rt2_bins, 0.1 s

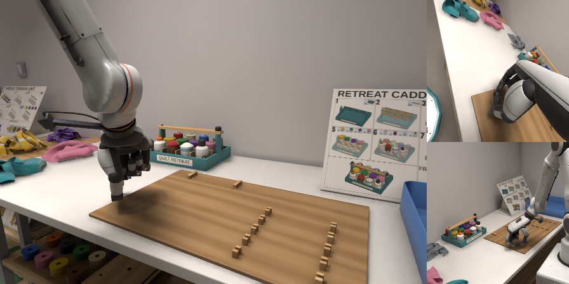R 438 -134 27, 0 0 -100, 80 61 0, 4, tips 25 47 154, 26 84 156, 9 61 93, -14 58 84, -30 58 76. Base. Camera -17 -573 298, 89 38 -23, 39 -92 -1

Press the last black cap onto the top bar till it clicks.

0 142 133 136 128 128 123 255 128 128 128 128 128 128 128 128 127 128 128 127 128 128 127 128 128 128
